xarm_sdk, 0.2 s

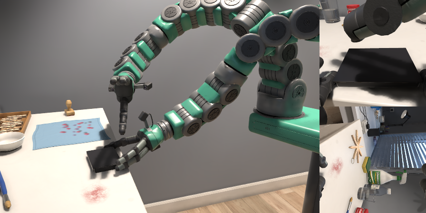R 686 -334 163, 62 75 -22, 15 17 97, 126, tips 0 -75 146, 12 74 147, -12 74 147. L 699 -354 17, 93 -24 -29, -27 -96 -9, 122, tips 0 74 146, 12 -74 147, -12 -56 151. Camera 1057 266 369, -62 -73 -28, -76 65 -1
right.set_servo_cartesian([686.3, -333.9, 162.7, 103.0, -0.2, 140.6])
right.set_gripper_position(850)
right.move_thumb(0.0, -74.9, 145.6)
right.move_index(11.5, 73.7, 146.7)
right.move_middle(-11.5, 73.7, 146.7)
left.set_servo_cartesian([698.8, -354.3, 16.9, -163.4, -72.2, -31.8])
left.set_gripper_position(822)
left.move_thumb(0.0, 74.0, 145.9)
left.move_index(11.5, -74.1, 146.5)
left.move_middle(-11.5, -55.9, 151.3)

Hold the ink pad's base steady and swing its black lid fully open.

right.set_servo_cartesian([686.4, -336.5, 162.7, 103.0, -0.2, 141.3])
right.move_index(11.5, 73.6, 146.8)
right.move_middle(-11.5, 73.6, 146.8)
left.set_servo_cartesian([699.4, -358.3, 16.9, -165.2, -72.6, -29.3])
left.set_gripper_position(814)
left.move_thumb(0.0, 73.6, 146.0)
left.move_middle(-11.5, -54.0, 151.2)
